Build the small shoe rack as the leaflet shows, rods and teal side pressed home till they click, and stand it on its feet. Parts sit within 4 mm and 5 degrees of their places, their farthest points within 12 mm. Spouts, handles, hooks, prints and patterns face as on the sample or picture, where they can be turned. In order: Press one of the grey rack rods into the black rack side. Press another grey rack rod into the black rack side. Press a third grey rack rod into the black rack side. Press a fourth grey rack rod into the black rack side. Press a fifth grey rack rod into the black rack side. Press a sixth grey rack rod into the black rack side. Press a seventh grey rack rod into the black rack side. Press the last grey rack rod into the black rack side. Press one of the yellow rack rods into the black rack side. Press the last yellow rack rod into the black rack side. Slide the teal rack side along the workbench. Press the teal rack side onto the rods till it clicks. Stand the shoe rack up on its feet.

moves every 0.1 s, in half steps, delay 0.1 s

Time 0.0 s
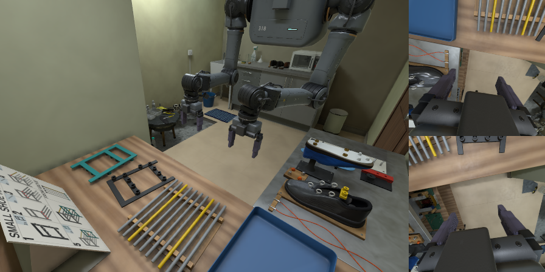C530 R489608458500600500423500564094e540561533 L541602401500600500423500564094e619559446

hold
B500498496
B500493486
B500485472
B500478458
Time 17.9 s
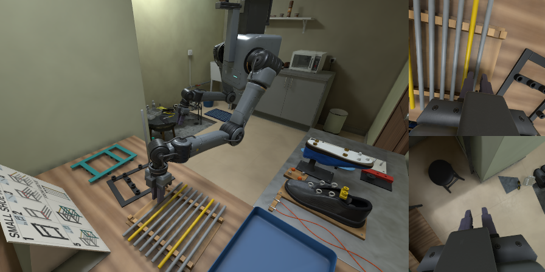C530 R461651552472596491449494586024e552615604 L460648379492599489417500556018e536604439

hold
hold
L499508502502500497500
L500520503506500495500
L503532502510500493500
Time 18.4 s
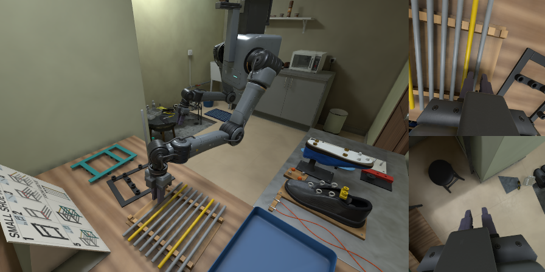C530 R461651552472596491449494586024e552615604 L460650379493599490417500556018e536604438

L506542502513500492500
L503536502512500494500
L502524501509502494500
L502510501
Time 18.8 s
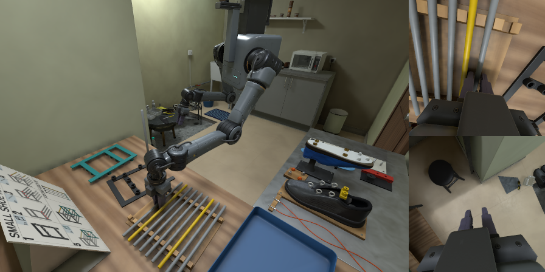C530 R461651552472596491449494586024e552615604 L461658380499600499417500556018e532601436

hold
L502500501500500500482
hold
L498500499
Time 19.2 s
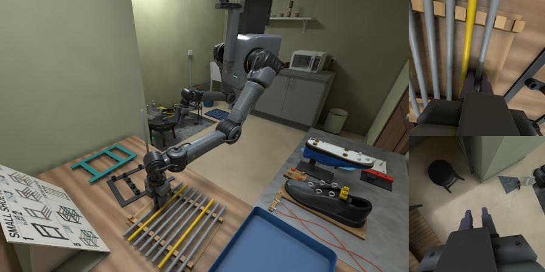C530 R461651552472596491449494586024e552615604 L461658380500600500417500556018e531601436

hold
L500500500
hold
L500498500
L500490500496500502500
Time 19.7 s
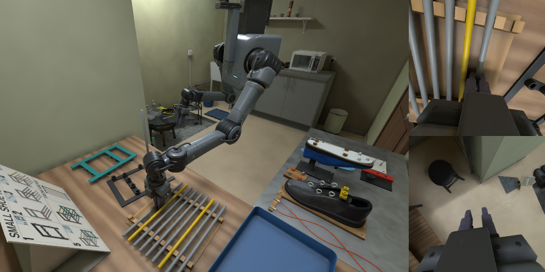C530 R461651552472596491449494586024e552615604 L461658380500600500417500556010e531600436

L497480500494500505500
L490466507490502510500
L481450516486506517500
L476446527482510522500
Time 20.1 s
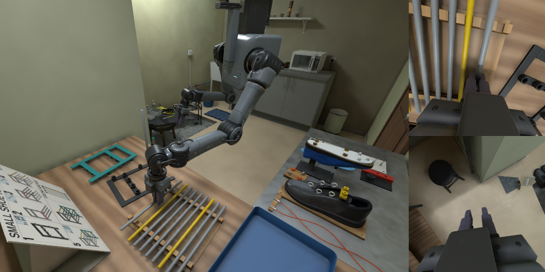C530 R461651552472596490449494586024e552615604 L459652381494600494418498557010e533603438

L471444533480514525500
L470446538480514528500
L472446539480514528500
L475450541480514528500
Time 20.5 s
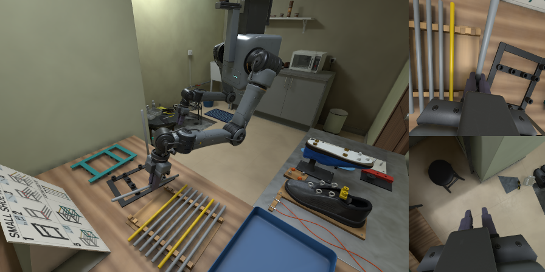C530 R461651552472596491449494586024e552615604 L453640388473594480425492566010e540609446

L476454540480514528500
L478458538480514528500
L480460538482514529500
L484464540483516530500
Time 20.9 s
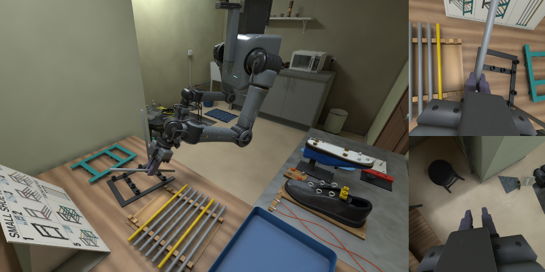C530 R461651552472596491449494586024e552615604 L448630397451582470435489575010e549614451

L485468541483516530500e559510493
L486470540485518528500
L488472538485518528500
L489474539485518528500
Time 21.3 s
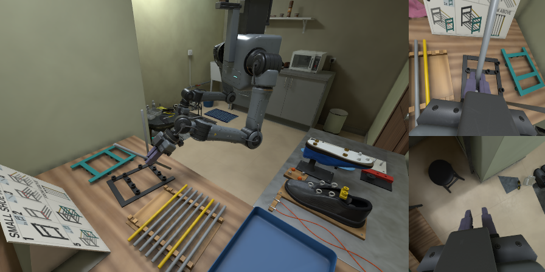C530 R461651552472596490449494586024e552615604 L445622406431565469448486584010e562616450

L491476540485518528500
L492476539486518530500
L492476539485518531500
L494478540483518530500
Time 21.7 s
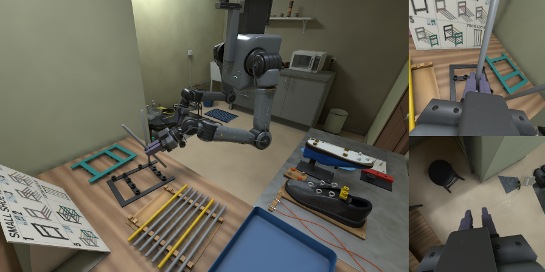C530 R461651552472596490449494586024e552615604 L442617415414544473464486592010e573616450

L494480543485520528500
L494484543486520527500
L494488543487520528500
L496494544487520528500
